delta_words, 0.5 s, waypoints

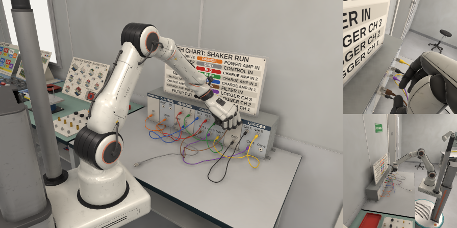R 292 565 1106, 20 95 23, 81 -3 -58, 6, tips 24 47 155, 25 87 157, 9 61 105, -14 57 93, -31 56 83. Base. Camera 705, 1 41 91, 100 -3 0

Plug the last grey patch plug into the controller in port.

R left 63 up 4 near 3 ccw 35 tipright 1 close 1t500500500i500500500m500500500r500500500l501499501 B500500500
